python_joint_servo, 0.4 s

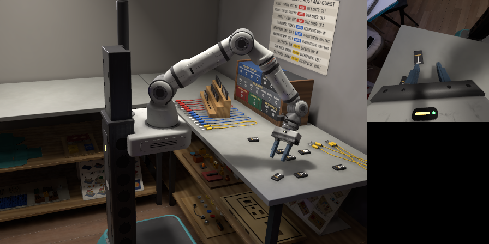R joints 32 50 92 -34 62 -30, 443 -370 68, -51 -26 -82, -37 93 -6, 44. Torso joints 519. Base. Camera -491 -1542 796, 36 85 -38, 92 -38 3
arm.servo_j([0.562, 0.866, 1.611, -0.586, 1.089, -0.530])
arm.gripper.move(0.044)
torso.move(0.519)
base.move(0.000, 0.000, 0.000)

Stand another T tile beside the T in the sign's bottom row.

arm.servo_j([0.636, 0.949, 1.504, -0.595, 1.089, -0.672])
